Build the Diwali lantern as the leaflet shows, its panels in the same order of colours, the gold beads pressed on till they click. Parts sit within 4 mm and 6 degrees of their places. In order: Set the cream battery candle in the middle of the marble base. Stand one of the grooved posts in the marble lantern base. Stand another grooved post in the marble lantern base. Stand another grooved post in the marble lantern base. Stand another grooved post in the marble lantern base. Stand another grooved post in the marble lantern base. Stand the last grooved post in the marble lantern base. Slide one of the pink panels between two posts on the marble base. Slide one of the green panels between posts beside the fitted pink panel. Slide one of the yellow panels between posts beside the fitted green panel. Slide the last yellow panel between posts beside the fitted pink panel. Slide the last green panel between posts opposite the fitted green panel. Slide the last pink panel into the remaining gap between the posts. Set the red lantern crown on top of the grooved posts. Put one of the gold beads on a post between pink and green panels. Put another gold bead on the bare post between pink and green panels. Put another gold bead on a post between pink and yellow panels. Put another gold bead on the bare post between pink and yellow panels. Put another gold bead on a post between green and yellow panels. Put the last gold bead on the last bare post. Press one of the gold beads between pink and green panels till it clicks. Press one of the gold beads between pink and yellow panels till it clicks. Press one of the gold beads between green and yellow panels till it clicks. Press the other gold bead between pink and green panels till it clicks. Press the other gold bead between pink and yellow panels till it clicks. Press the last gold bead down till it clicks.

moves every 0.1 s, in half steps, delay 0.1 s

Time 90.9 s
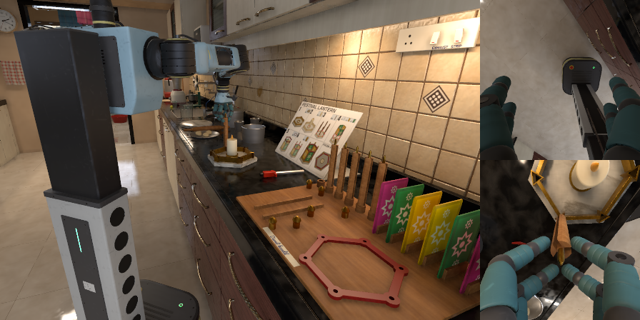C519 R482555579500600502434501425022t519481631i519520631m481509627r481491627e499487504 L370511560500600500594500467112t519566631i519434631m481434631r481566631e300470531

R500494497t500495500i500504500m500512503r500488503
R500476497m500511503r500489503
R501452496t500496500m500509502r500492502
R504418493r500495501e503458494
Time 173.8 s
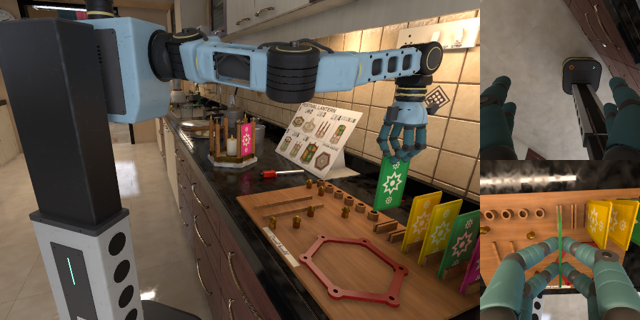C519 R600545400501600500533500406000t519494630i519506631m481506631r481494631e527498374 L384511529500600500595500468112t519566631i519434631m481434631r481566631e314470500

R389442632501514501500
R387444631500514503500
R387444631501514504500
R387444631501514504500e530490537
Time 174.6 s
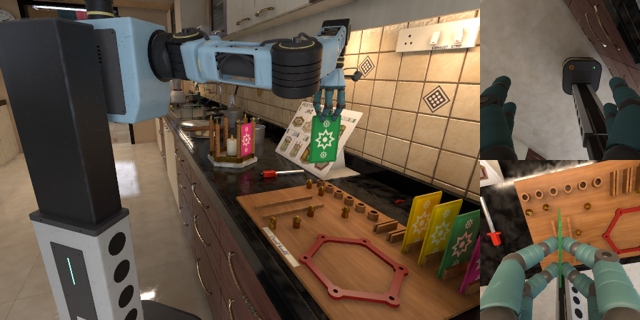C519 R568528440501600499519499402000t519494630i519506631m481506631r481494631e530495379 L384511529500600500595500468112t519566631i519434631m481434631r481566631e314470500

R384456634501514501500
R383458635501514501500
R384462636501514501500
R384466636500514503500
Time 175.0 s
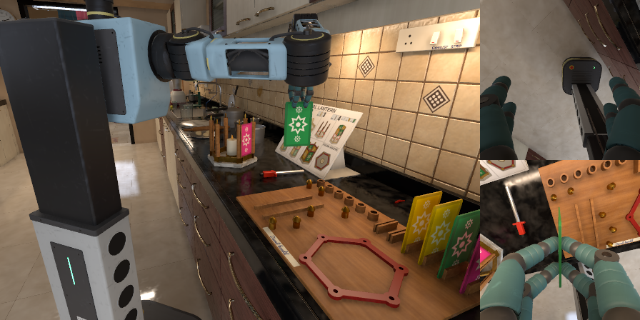C519 R549520463501600500510499401000t519494630i519506631m481506631r481494631e538490392 L384511529500600500595500468112t519566631i519434631m481434631r481566631e314470500

R383470638501514501500
R383472638501514501500e509448644
R383476638501516501500e494446650
R383478638501516501500e480446652
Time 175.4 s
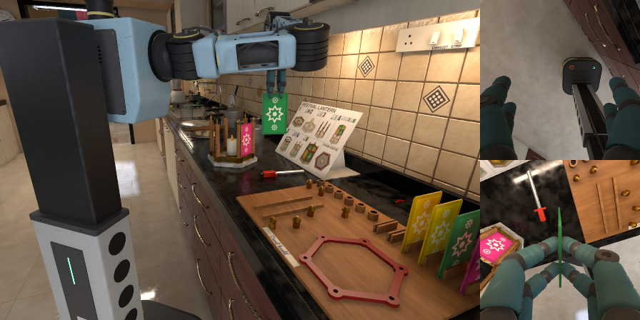C519 R532515485501600499503499400000t519494630i519506631m481506631r481494631e542483413 L384511529500600500595500468112t519566631i519434631m481434631r481566631e314470500

R383478638501516501500e466452652
R383478638503514500500e450456653
R383480638503514500500e435460652
R383480638503514500500
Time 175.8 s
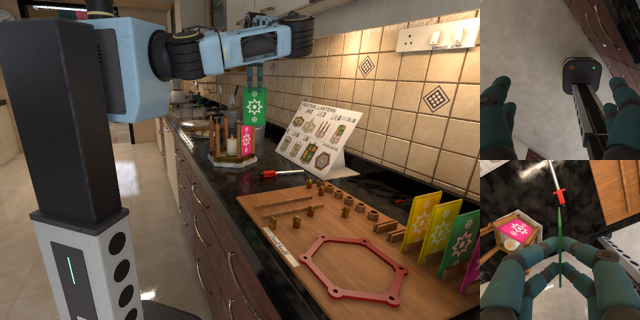C519 R517512503501600499496499400000t519494630i519506631m481506631r481494631e538475436 L383511529500600500595500468112t519566631i519434631m481434631r481566631e314470500

R384482636503516500500
R393482622503514500500
R409486602503512500500
R438490568
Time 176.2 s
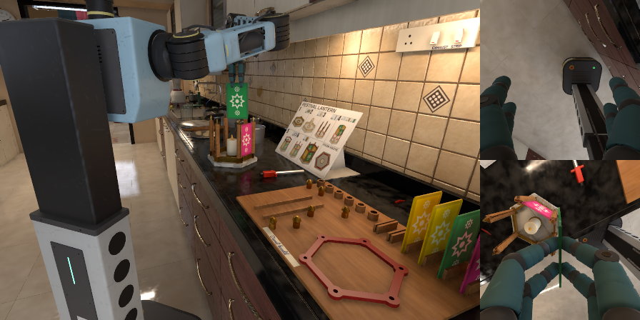C519 R498509527501600498487499401000t519494630i519506631m481506631r481494631e525470458 L383511529500600500595500468112t519566631i519434631m481434631r481566631e314470500

R465494536
hold
hold
hold
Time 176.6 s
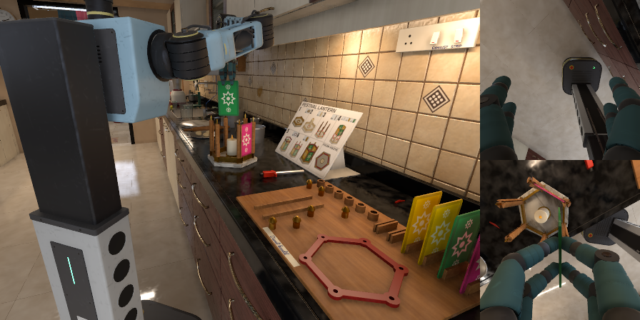C519 R490508536501600499484499401000t519494630i519506631m481506631r481494631e517469466 L383511529500600500595500468112t519566631i519434631m481434631r481566631e313470500

hold
hold
hold
R501500496t500517491r500528480
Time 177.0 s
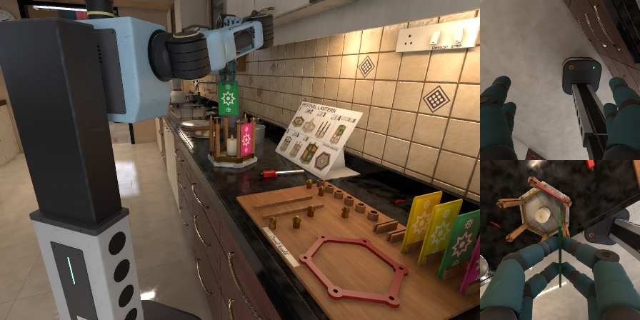C519 R490508536501600500484500401000t519494630i519506631m481506631r481494631e517468466 L383511529500600500595500468112t519566631i519434631m481434631r481566631e314470500

R504500496
hold
hold
hold
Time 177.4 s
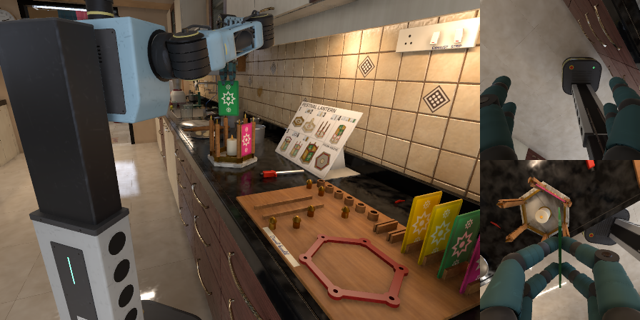C519 R490508536501600500484500401000t519494630i519506631m481506631r481493630e517469466 L383511529500600500595500468112t519566631i519434631m481434631r481566631e314470500

hold
R500502486499500501500
R499506473
R498512466
R498516466500500503500
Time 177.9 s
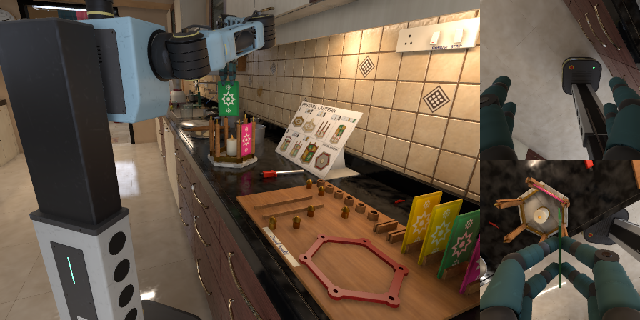C519 R490508534500600499484499401000t519494630i519506631m481506631r481493630e518469465 L383511529500600500595500468112t519566631i519434631m481434631r481566631e314470500

R499522476
R499530484
R500534492499500501500
R501536496
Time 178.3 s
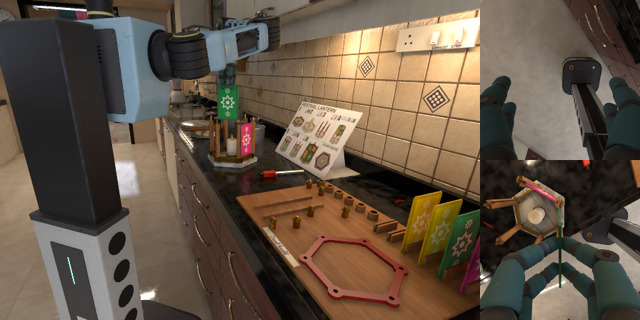C519 R490511531499600499484499401000t519494630i519506631m481506631r481493630e522470463 L383511529500600500595500468112t519566631i519434631m481434631r481566631e314470500

R500538497
R500536497
R500526497
hold
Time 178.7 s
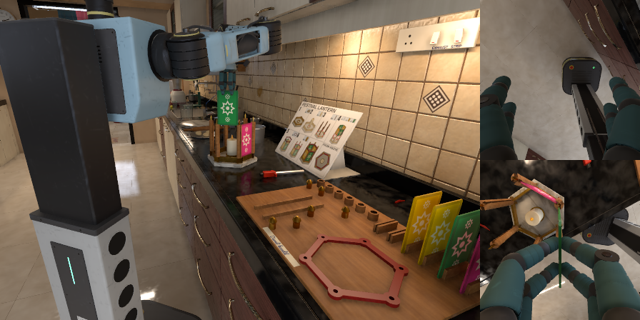C519 R490518531499600499484498401000t519494630i519506631m481506631r481493630e523473462 L383511529500600500595500468112t519566631i519434631m481434631r481566631e314470500

hold
hold
hold
R500530497
R500560497
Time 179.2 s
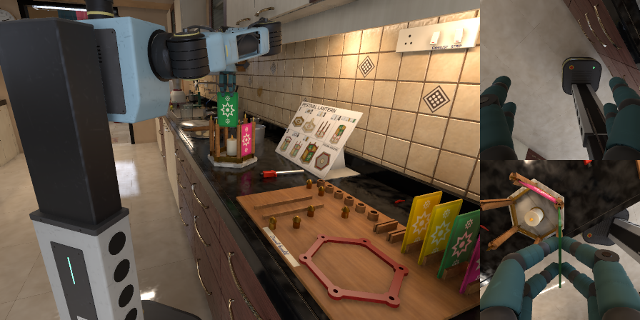C519 R490519531499600499484498401000t519494630i519506631m481506631r481493630e523474462 L383511529500600500595500468112t519566631i519434631m481434631r481566631e314470500

R500590497
R500602497
R500610497e503538506
R500610497
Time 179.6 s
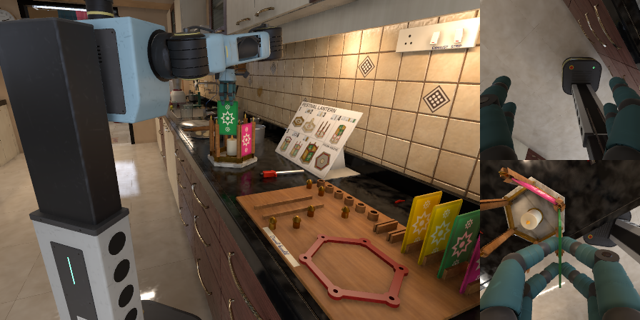C519 R490530531499600498484498401000t519494630i519506631m481506631r481493630e524478463 L383511529500600500595500468112t519566631i519434631m481434631r481566631e314470500

R501604496
R500590497
R500574497
R500558497
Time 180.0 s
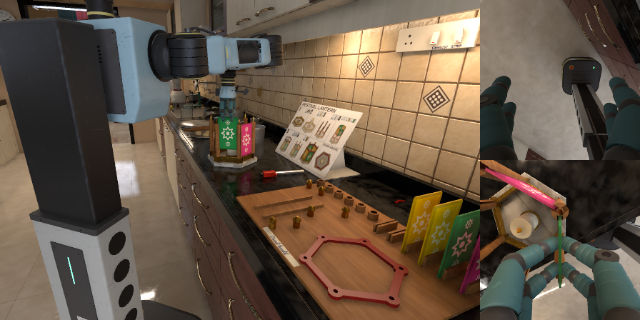C519 R490545531499600498484498401000t519494630i519506631m481506631r481493630e524484463 L383511529500600500595500468112t519566631i519434631m481434631r481566631e314470500

R500536497
hold
R500506497
hold
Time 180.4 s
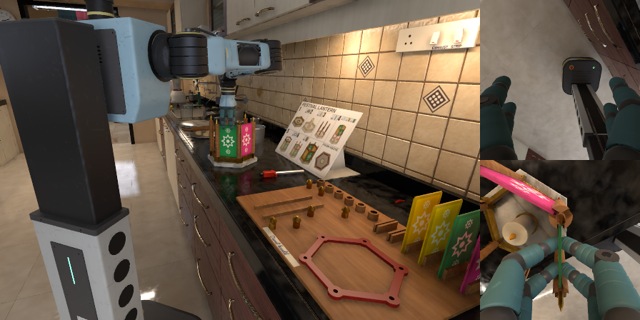C519 R490554531499600498484498401000t519494630i519506631m481506631r481493630e524487464 L383511529500600500595500468112t519566631i519434631m481434631r481566631e314470500

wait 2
Rt500509496i500485492m500484491r500515492
Rt500501500i500501500m500501500r500500501
Rt500498500i500502500m500502500r500498500
Rt500496500i500504500m500504500r500496500
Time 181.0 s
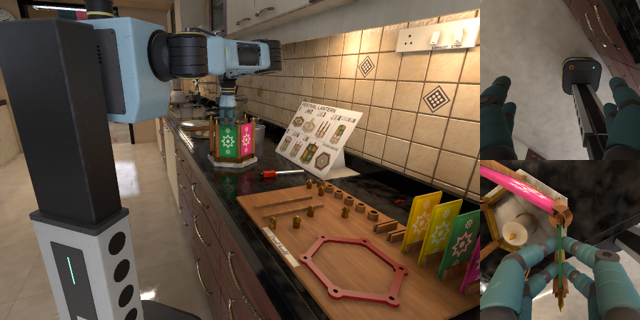C519 R490554531499600499484499401000t519493630i519508631m481507631r481493631e524487463 L383511529500600500595500468112t519566631i519434631m481434631r481566631e314470500

Rt500494500i500505500m500505500r500495500
Rt500494500i500505500m500505500r500495500
Rt500497500i500503500
hold
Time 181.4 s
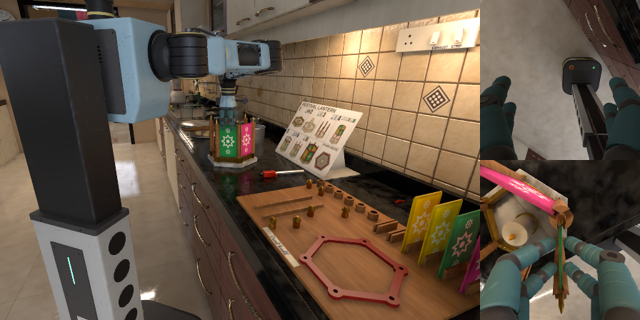C519 R490554531499600499484498401007t519488631i519512631m481512631r481489631e524487463 L383511529500600500595500468112t519566631i519434631m481434631r481566631e314470500

R500484497
R500462497t500500501
R503430494
R509398489
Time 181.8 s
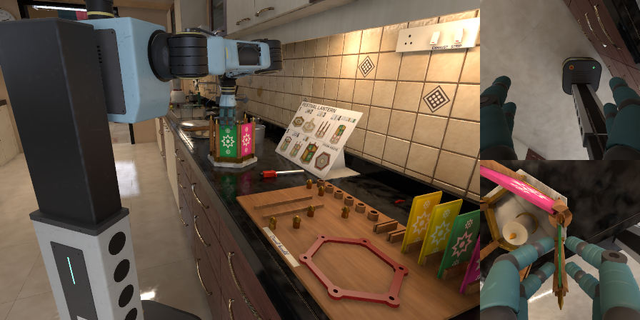C519 R490553531499600499484498401011t519486631i519514631m481514631r481486631e524487463 L383511529500600500595500468112t519566631i519434631m481434631r481566631e314470500

R526396464500512500500
R555422425503532500500
R583458390503550500500
R602490366504564501500
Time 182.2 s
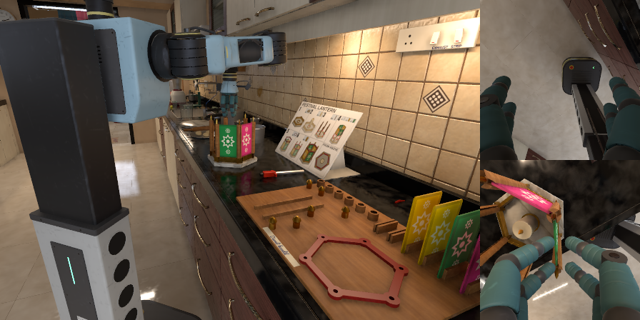C519 R493538527499600500479499402011t519486631i519514631m481514631r481486631e528481458 L383511529500600500595500468112t519566631i519434631m481434631r481566631e314470500

R610506355504570501500
R612514354504572501500
R610516352503572500500
R609518354503572500500
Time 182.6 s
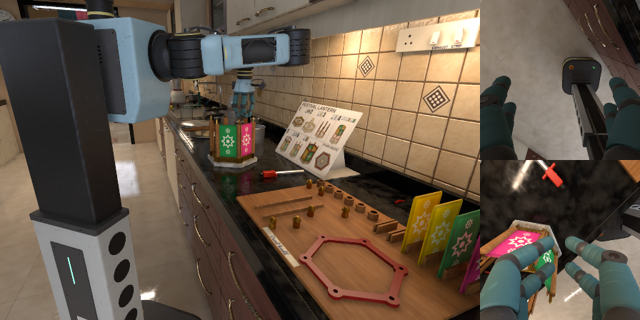C519 R507537510499600503451502413011t519486631i519514631m481514631r481486631e540483434 L383511529500600500595500468112t519566631i519434631m481434631r481566631e314470500

R609518354503572500500
R609520354504572499500
R609520351504572499500
R610518352504572499500e448536339
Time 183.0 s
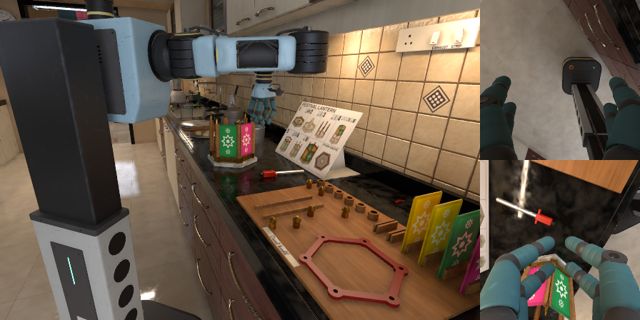C519 R524540488500600506422504437011t519486631i519514631m481514631r481486631e542488406 L383511529500600500595500468112t519566631i519434631m481434631r481566631e314470500

R609518351503572500500e436538353
R609518354503574500500
R606520353504574501500
R609520354506574500500e421524398
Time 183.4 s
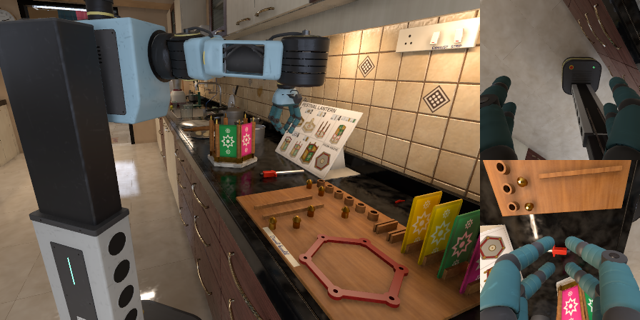C519 R543543463503600509403505475011t519486631i519514631m481514631r481486631e533493382 L383511529500600500595500468112t519566631i519434631m481434631r481566631e314470500

R609518351504572499500e425522417
R609518351504572499500e431518431
R609518351504572499500e442516448
R610518352504574499500e451516461
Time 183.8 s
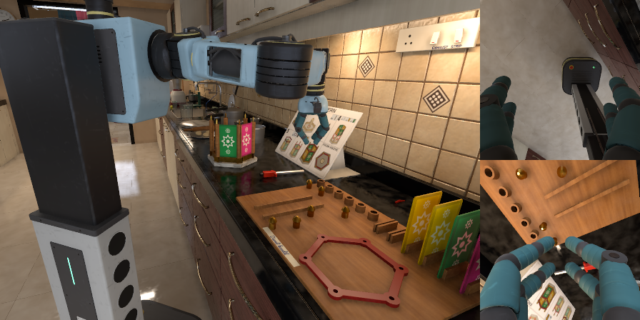C519 R558545444506599511400505508011t519486631i519514631m481514631r481486631e521497368 L383511529500600500595500468112t519566631i519434631m481434631r481566631e314470500

R610518352504574499500e467508474
R610518352504574499500e473510481
R609518351504572499500e490504493
R609518351504572499500e501504501
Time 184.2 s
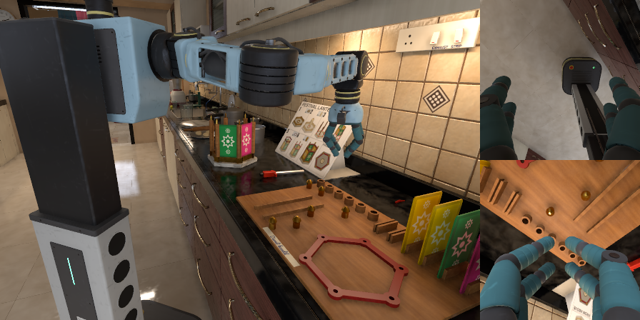C519 R577548420510599511413503549011t519486631i519514631m481514631r481486631e515499363 L383511529500600500595500468112t519566631i519434631m481434631r481566631e314470500

R609518351504572499500e513502510
R609518354504574499500e525500520
R602516360503570497500e535496528
R591514376501562499500e540494536
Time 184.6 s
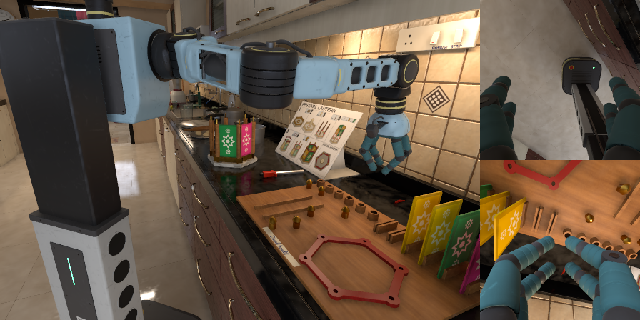C519 R594551398513599510437500578011t519486631i519514631m481514631r481486631e516499364 L384511529500600500595500468112t519566631i519434631m481434631r481566631e314470500

R568510404500548497500e538498533
R541506439e524496522
Re510500510
hold
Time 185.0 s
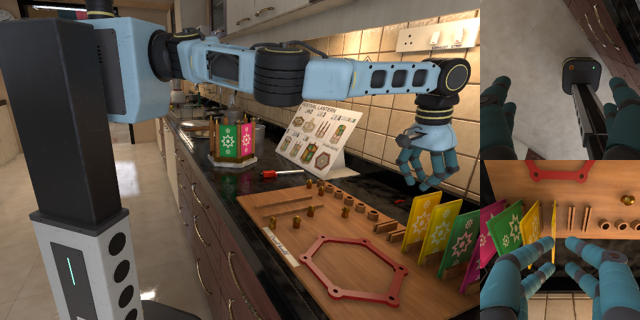C519 R606553382515599508461499592011t519486631i519514631m481514631r481486631e522499369 L384511529500600500595500468112t519566631i519434631m481434631r481566631e314470500

hold
hold
R499498499500502500500
hold
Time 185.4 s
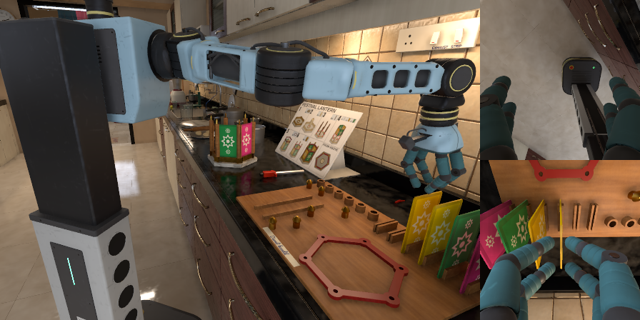C519 R607553380516598506464500593011t519486631i519514631m481514631r481486631e522499369 L384511529500600500595500468112t519566631i519434631m481434631r481566631e314470500

hold
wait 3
R497498500
R496496501
hold
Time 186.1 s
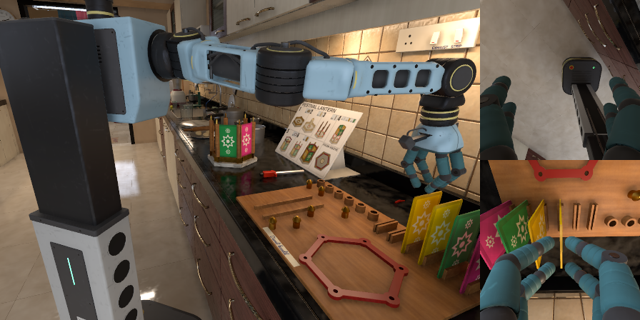C519 R607553380516599506464500593011t519486631i519514631m481514631r481486631e522499369 L384511529500600500595500468112t519566631i519434631m481434631r481566631e314470500

hold
hold
hold
R499522499
R499544499499498499500
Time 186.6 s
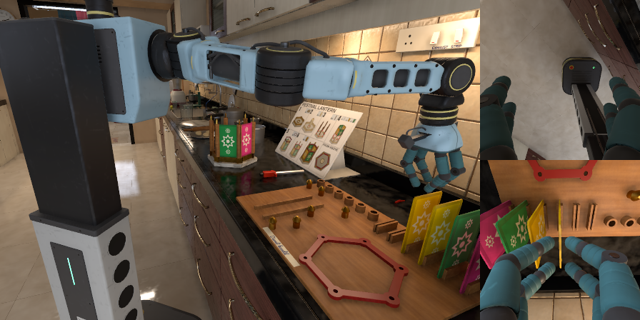C519 R607553380516599506464500593011t519486631i519514631m481514631r481486631e522499369 L384511529500600500595500468112t519566631i519434631m481434631r481566631e314470500

R500556500
R500552500
R499534499
R497518500501500499500
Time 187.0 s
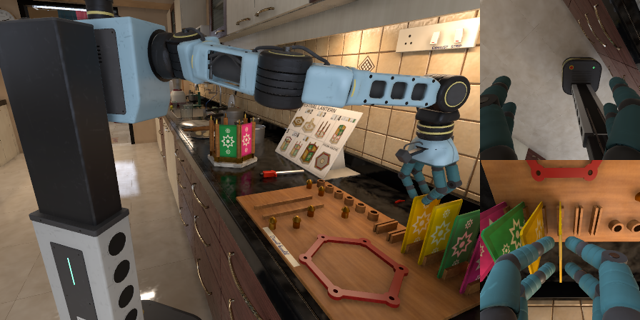C519 R607561380516599506463500593011t519486631i519514631m481514631r481486631e522500370 L384511529500600500595500468112t519566631i519434631m481434631r481566631e314470500

hold
R496500499t500506500i500495500m500495500r500505500
hold
Rt500506500i500495500m500495500r500505500
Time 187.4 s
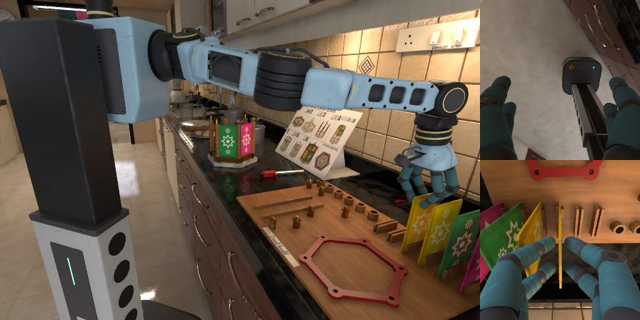C519 R607563380517598507463500593006t519489632i519512631m481512631r481488631e522501370 L384511529500600500595500468112t519566631i519434631m481434631r481566631e314470500

Rt500506500i500495500m500495500r500505500
Ri500495500m500495500r500505500
Rt500502499i500498499m500498499r500501499
Rt500509495i500486493m500487493r500512494
Rt500517490i500476485m500476485r500523486
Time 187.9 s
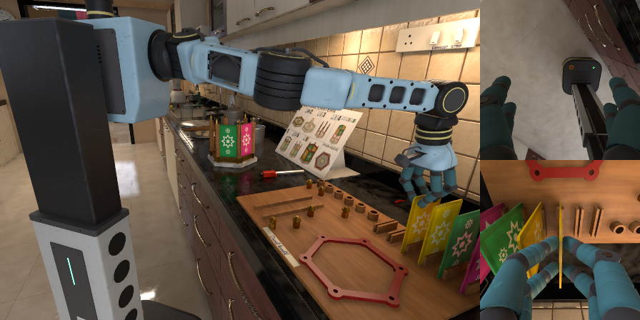C519 R607562380517598507463500593000t519493632i519509632m481509632r481492632e522501370 L384511529500600500595500468112t519566631i519434631m481434631r481566631e314470500

Rt500521487i500470480m500470480r500529481
Rm500471481
Rr500527482
R497494500
R497478500
R497458500
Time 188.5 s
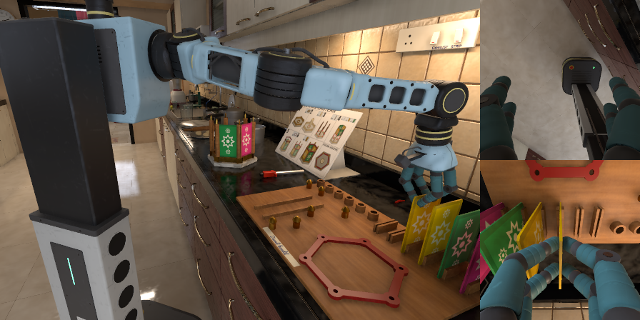C519 R607563380517598507463500593000t519495631i519507631m481507630r481494630e522501370 L384511529500600500595500468112t519566631i519434631m481434631r481566631e314470500

R493430504
R484410515500496500500e489480486
R458412549500486500500e475488474
R431424584500476500500e467498468
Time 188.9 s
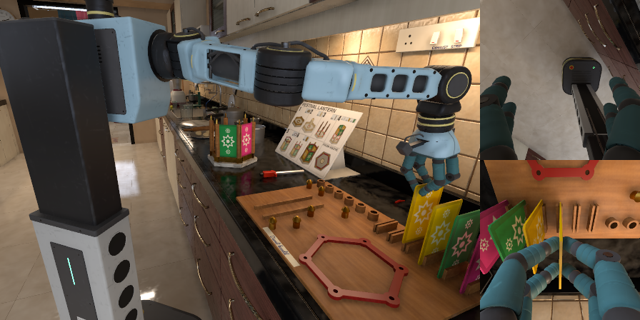C519 R607554381517598507463500593000t519495631i519507631m481507630r481494630e521498368 L384511529500600500595500468112t519566631i519434631m481434631r481566631e314470500

R409440610500468500500
R397448624500466500500
R391452629501464501500e475498480
R389454632501462501500e482504487
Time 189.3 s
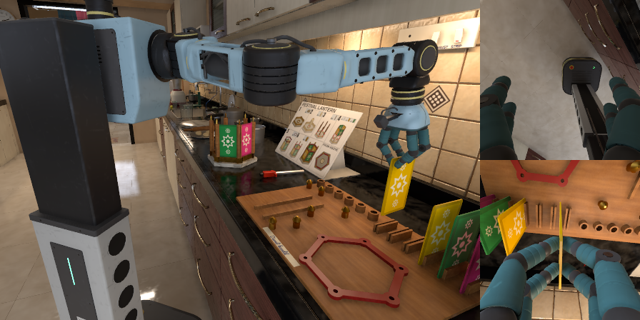C519 R596544395516598508451501587000t519495631i519507631m481507630r481494630e516498363 L384511529500600500595500468112t519566631i519434631m481434631r481566631e314470500

R389456632501462501500e493504496
R390456634501462501500e507498504
R390456634501462501500e518496513
R390456634500462503500e531496523
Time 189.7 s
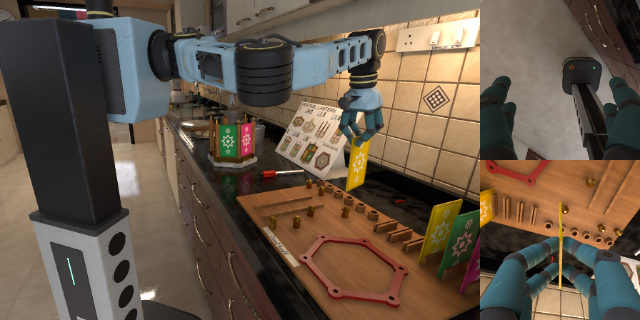C519 R580537416515598511435501576000t519495631i519507631m481507630r481494630e514498362 L384511529500600500595500468112t519566631i519434631m481434631r481566631e314470500

R390456634501460501500
R390456631501460501500
R390456631501462501500
R390454631503462503500e565482568
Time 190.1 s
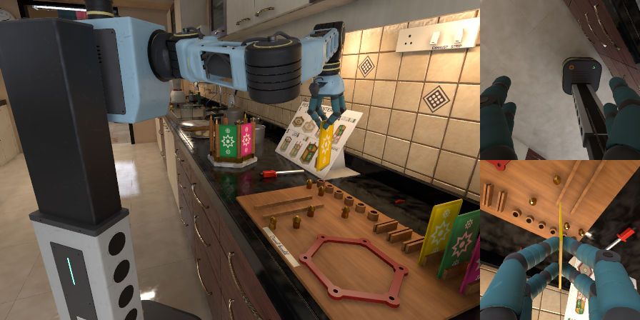C519 R565531434513598513423501564000t519495631i519507631m481507630r481494630e519496366 L384511529500600500595500468112t519566631i519434631m481434631r481566631e314470500

R389456632501462504500e572482583
R390454631501462501500
R391454632501462501500
R390454631501462501500
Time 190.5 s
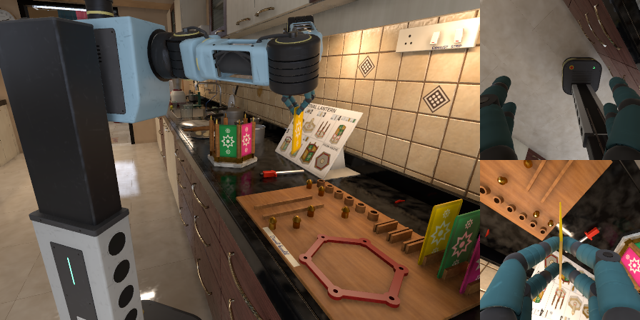C519 R547523457509598515411501545000t519495631i519507631m481507630r481494630e529493377 L384511529500600500595500468112t519566631i519434631m481434631r481566631e314469500

R389456632501462501500
R389458632501460501500
R387460634501460501500
R389464635501462501500
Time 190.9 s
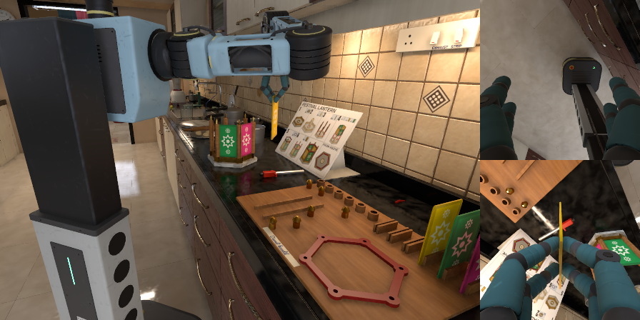C519 R533518475506598516404501529000t519495631i519507631m481507630r481494630e539487397 L384511529500600500595500468112t519566631i519434631m481434631r481566631e314469500

R386468635501462501500
R387472636504462501500
R386474635504462501500e474460658
R386478635503462500500
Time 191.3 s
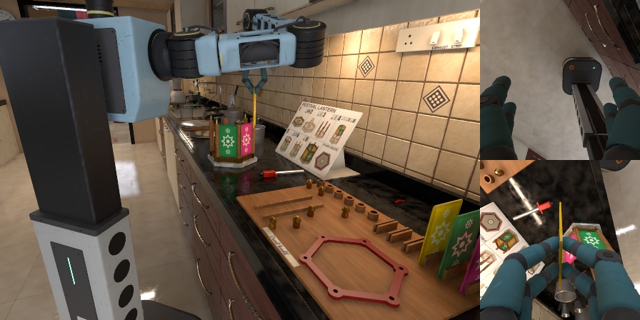C519 R517512495502599517400501509000t519495631i519507631m481507630r481494630e542481422 L383511529500600500595500468112t519566631i519434631m481434631r481566631e314469500

R386482635503462500500
R387486636503462500500
R387490636503462500500
R389494635503462500500t500519489i500470480r500527483
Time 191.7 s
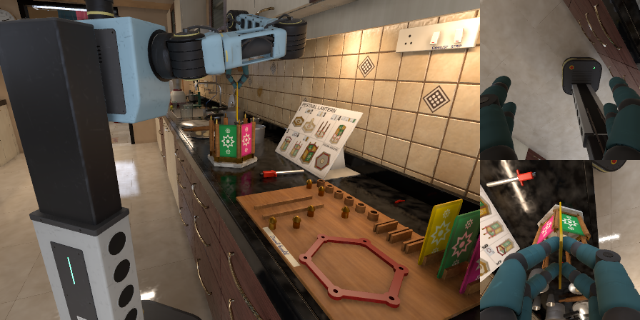C519 R498509519498599517401500487000t519495631i519507631m481507630r481494630e535475445 L383511529500600500595500468112t519566631i519434631m481434631r481566631e314470500

R397498621503466500500
R415500602503472500500
R442500567503480500500
R467498535
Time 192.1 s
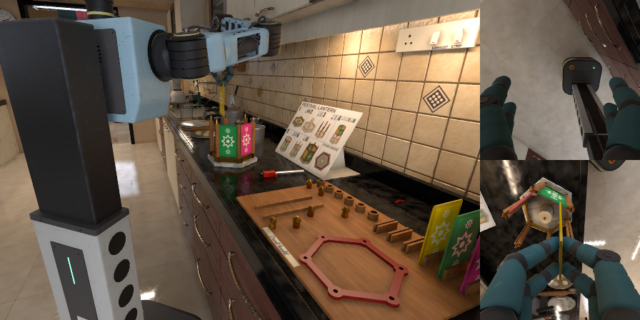C519 R482508539495599516405500469000t519495631i519507631m481507630r481494630e521473464 L383511529500600500595500468112t519566631i519434631m481434631r481566631e314470500

R487498512
hold
R501498499503500500500
hold
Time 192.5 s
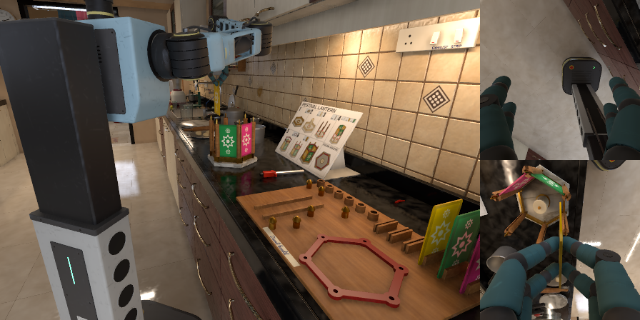C519 R478508543494598516407500464000t519495631i519507631m481507630r481494630e516473468 L383511529500600500595500468112t519566631i519434631m481434631r481566631e313470500

R499500499
R490504496501500501500
R483508491
R480516488501498501500
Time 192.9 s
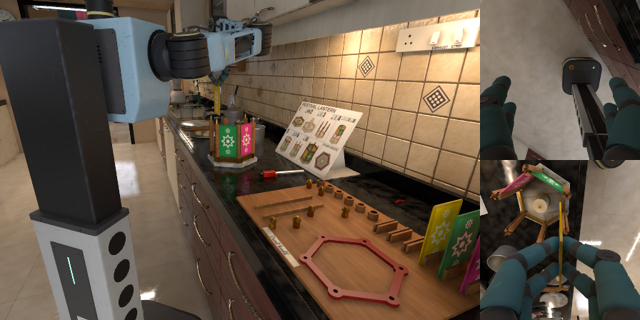C519 R478508544494598517407500464000t519495631i519507631m481507630r481494630e516473468 L383511529500600500595500468112t519566631i519434631m481434631r481566631e314470500

R480520488
R487528493
R493532496
R497534497
